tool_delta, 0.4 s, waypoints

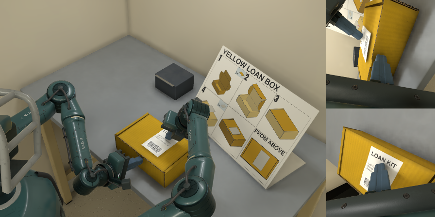R 22 914 872, -36 86 37, 90 43 -12, 0. L -79 945 789, 65 36 66, -25 93 -26, 0. Base. Camera 1006, 0 67 74, 100 0 0

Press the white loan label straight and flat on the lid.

R475487504500498500501 L501499501500500500500 B500500500
